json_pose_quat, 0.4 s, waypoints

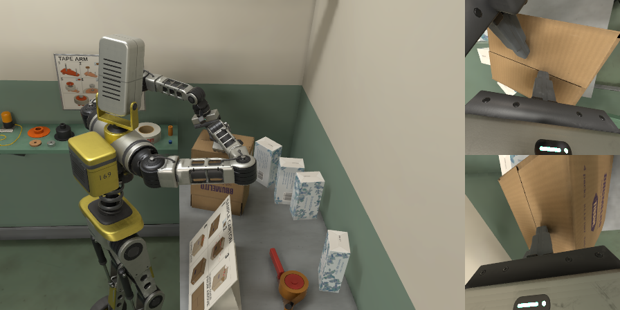R 481 -74 342, 54 40 -74, -59 -45 -67, 0. L 479 -11 342, 26 -33 -91, -55 72 -42, 0. Base. Camera -600 -1294 1400, 56 61 -56, 76 -65 7
{"right": {"position": [0.481, -0.074, 0.342], "rotation": [0.322, -0.834, 0.417, -0.163], "gripper": 0.000}, "left": {"position": [0.479, -0.011, 0.342], "rotation": [0.072, -0.312, 0.925, -0.203], "gripper": 0.000}, "base": [0.000, 0.000, 0.000]}

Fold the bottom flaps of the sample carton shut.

{"right": {"position": [0.481, -0.075, 0.337], "rotation": [0.318, -0.835, 0.419, -0.161]}, "left": {"position": [0.475, -0.013, 0.342], "rotation": [0.070, -0.325, 0.923, -0.194]}}
